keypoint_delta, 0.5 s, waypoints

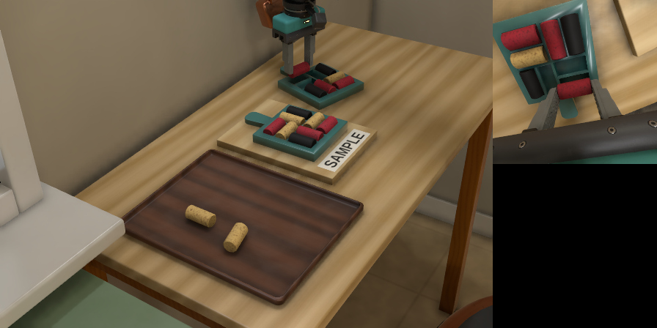R 90 672 1351, 0 100 0, -78 0 -62, 48. Camera 729, -2 57 82, 100 4 0

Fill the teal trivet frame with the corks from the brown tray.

R500523499512500509488500492
